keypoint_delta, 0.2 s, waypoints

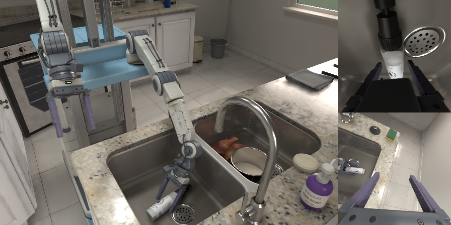R -253 423 544, 25 78 -57, -73 -24 -64, 80. L -15 849 619, -41 84 -35, 66 1 -76, 68. Camera 1593, 0 56 83, 100 0 0

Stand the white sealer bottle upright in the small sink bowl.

R500500499503501505497499498 L497506499477500524523501470
